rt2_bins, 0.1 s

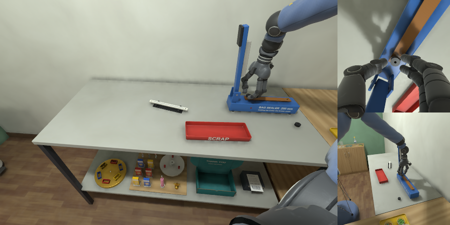R 606 -746 104, 3 5 -100, -100 7 -3, 31, tips 0 -27 176, 15 26 178, -15 27 177. Camera 131 -44 589, 69 -32 -65, -42 -91 0

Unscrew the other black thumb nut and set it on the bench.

0 128 128 128 129 130 89 199 128 128 128 128 126 128 128 127 128
